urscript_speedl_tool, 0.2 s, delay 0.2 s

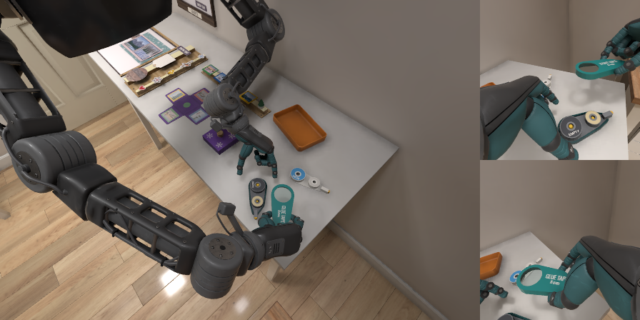R 67 529 187, 11 74 67, 99 0 -16, 25, tips 15 20 124, 15 73 125, 6 46 63, -10 43 56. L 18 577 335, -7 88 -47, -99 -1 12, 59, tips 15 3 125, 15 -97 126, 6 -43 75, -10 -40 66. Camera 631, -5 83 55, 100 6 0

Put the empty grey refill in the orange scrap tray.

speedl(in_tool([0.000, 0.000, 0.000, 0.00, 0.00, 0.00]), a=5) # right
rq_move(231) # right
set_thumb([0.000, 0.000, 0.000]) # right
set_index([0.000, 0.000, 0.000]) # right
set_middle([0.000, 0.000, 0.000]) # right
set_ring([0.000, 0.000, 0.000]) # right
speedl(in_tool([-0.009, -0.013, 0.093, 0.08, 0.00, -0.15]), a=5) # left
rq_move(144) # left
set_thumb([0.000, -0.020, 0.000]) # left
set_index([0.000, 0.020, 0.000]) # left
set_middle([0.000, 0.000, 0.000]) # left
set_ring([0.000, 0.000, 0.000]) # left
